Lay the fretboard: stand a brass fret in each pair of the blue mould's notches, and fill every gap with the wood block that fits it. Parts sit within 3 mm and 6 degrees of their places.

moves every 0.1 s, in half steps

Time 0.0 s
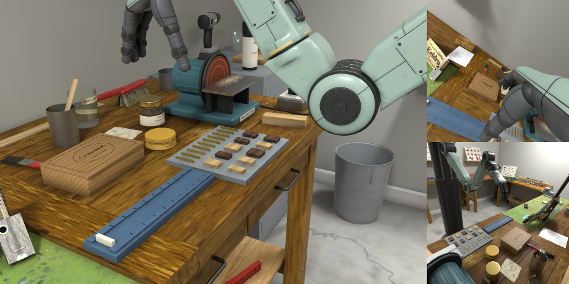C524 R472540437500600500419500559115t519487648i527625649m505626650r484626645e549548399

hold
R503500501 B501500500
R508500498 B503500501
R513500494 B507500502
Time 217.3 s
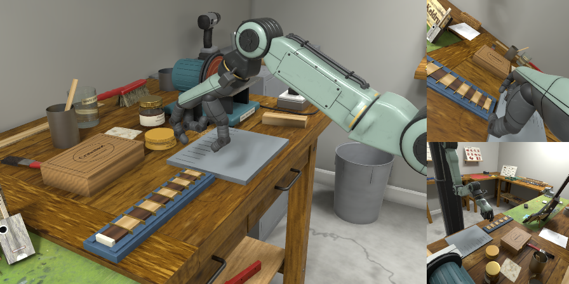C524 R491588448498600498416500554039t519516639i520596640m508553589r487548579e584562389

R528456484
R523466487
R517476490
R512482493
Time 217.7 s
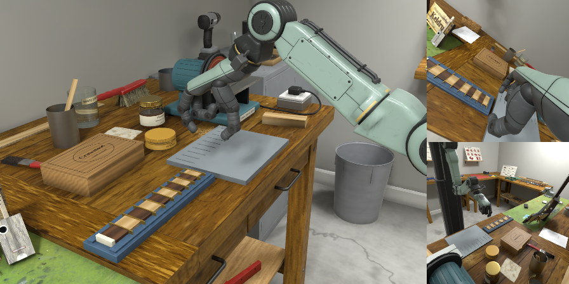C524 R496581445498600497416500554039t519516639i520596640m508553589r487548579e585563388

R507488496
R503494498
hold
hold
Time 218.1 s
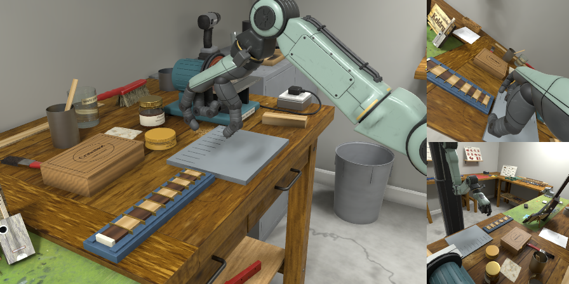C524 R497580445499600497416500554039t519516639i520596640m508553589r487548579e586563388

hold
hold
hold
hold
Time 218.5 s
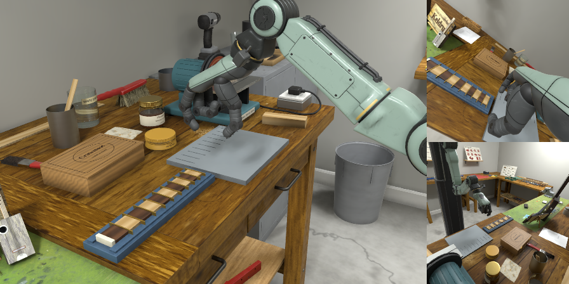C524 R497580445499600497416501554039t519516639i520596640m508553589r487548579e585563388

hold
hold
hold
hold
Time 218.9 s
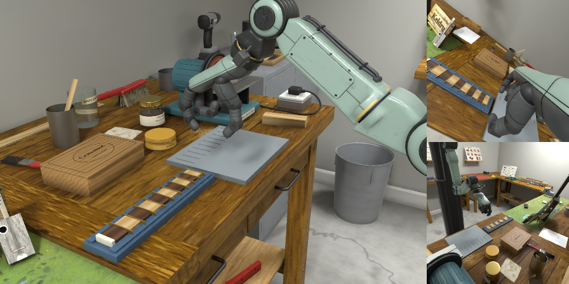C524 R497580445499600497416501554039t519516639i520596640m508553589r487548579e585563388

done
